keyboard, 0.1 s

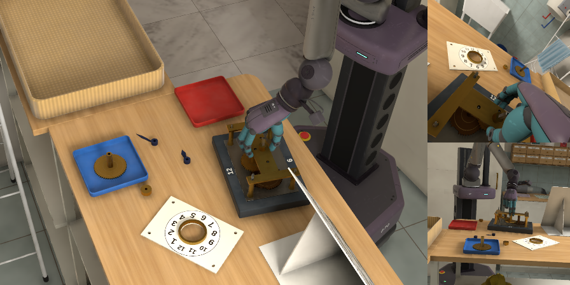R 168 1267 1141, 0 100 -1, -96 0 -26, 41, tips 15 18 125, 24 74 126, 6 74 126, -10 40 66, -21 39 59. Camera 1363, 3 74 67, 100 -4 0

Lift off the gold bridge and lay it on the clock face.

> x18 thumb 2 12 -3 index 0 -5 -1 middle 0 -5 -2 ring 0 0 -2 little 1 0 -3
